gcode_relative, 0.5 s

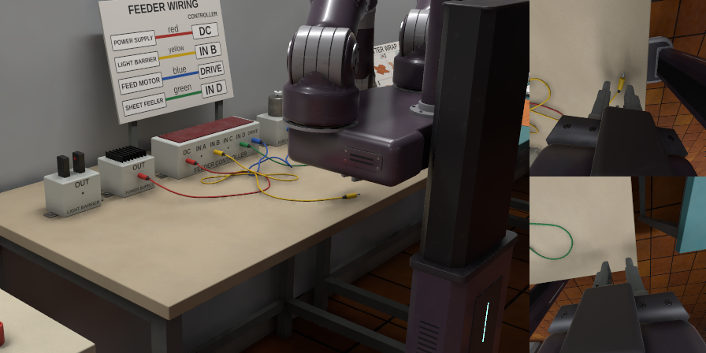R 232 -703 103, 1 0 -100, -1 -100 0, 28. L 224 -199 57, 0 1 -100, -95 32 1, 28. Base. Camera -628 1194 613, 59 -74 -33, -78 -63 2

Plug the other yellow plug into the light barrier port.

T1 G91 G1 X1.2 Y1.8 Z1.1
T2 G91 G1 X0.9 Y1.9 Z-0.8
